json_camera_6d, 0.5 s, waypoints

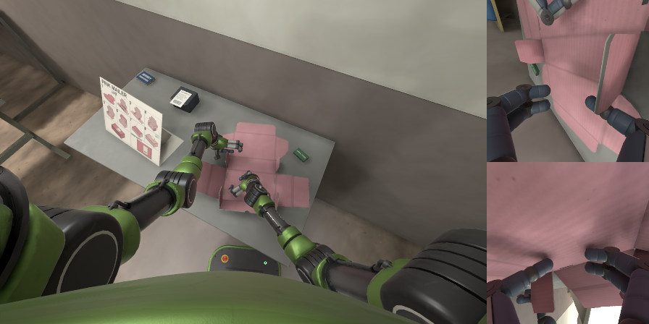R -35 105 1031, -55 10 83, -55 71 -45, 41, tips 0 -28 128, 12 30 127, -12 30 130. L -29 -57 1049, 77 27 57, -63 17 76, 46, tips 0 32 130, 12 -31 130, -12 -31 130. Base. Camera 971, 0 -46 -89
{"right": {"position": [-0.035, 0.105, 1.031], "rotation": [0.632, 0.700, 0.332, -0.548, 0.706, -0.448], "gripper": 0.041, "thumb": [0.000, -0.028, 0.128], "index": [0.012, 0.030, 0.127], "middle": [-0.012, 0.030, 0.130]}, "left": {"position": [-0.029, -0.057, 1.049], "rotation": [-0.108, 0.948, -0.299, -0.625, 0.169, 0.762], "gripper": 0.046, "thumb": [0.000, 0.032, 0.130], "index": [0.012, -0.031, 0.130], "middle": [-0.012, -0.031, 0.130]}, "base": [0.000, 0.000, 0.000]}

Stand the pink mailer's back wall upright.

{"right": {"position": [-0.031, 0.112, 1.039], "rotation": [0.635, 0.700, 0.325, -0.550, 0.706, -0.446], "gripper": 0.045, "thumb": [0.000, -0.031, 0.130], "index": [0.012, 0.030, 0.130], "middle": [-0.012, 0.029, 0.131]}, "left": {"position": [-0.036, -0.021, 0.988], "rotation": [-0.109, 0.948, -0.300, -0.623, 0.170, 0.763], "gripper": 0.046, "thumb": [0.000, 0.032, 0.130], "index": [0.012, -0.031, 0.130], "middle": [-0.012, -0.031, 0.130]}, "base": [0.000, 0.000, 0.000]}
